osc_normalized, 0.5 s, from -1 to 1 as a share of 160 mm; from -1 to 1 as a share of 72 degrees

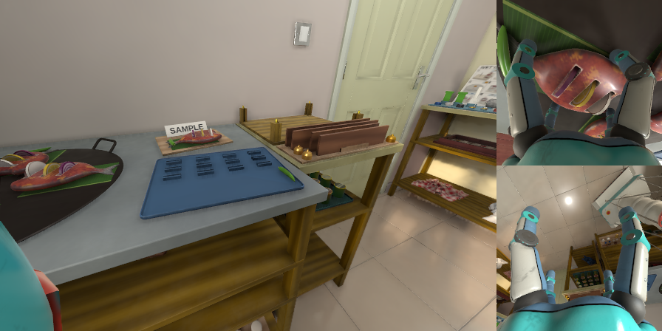R 301 -379 313, 0 0 -100, 0 100 0, 126, tips 0 -73 123, 72 0 123, 0 72 123, -72 0 123. L -63 716 20, 0 0 -100, 73 68 0, 103, tips 0 60 123, 75 0 122, 0 -56 124, -79 0 120. Base. Head 40 27. Camera 146 59 221, 68 57 -45, 64 -77 0

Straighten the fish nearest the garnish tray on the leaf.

[0.000, 0.000, 0.000, 0.000, 0.000, 0.000, -1.00, 0.000, 0.000, 0.000, 0.000, 0.000, 0.000, 0.000, 0.000, 0.000, 0.000, 0.000, 0.000, 0.012, -0.001, 0.161, 0.000, 0.000, 0.003, -0.97, 0.000, 0.049, -0.001, 0.099, 0.000, -0.060, 0.000, -0.077, 0.001, -0.093, 0.000, -0.054, 0.000, 0.000, 0.000, 0.000, 0.000]
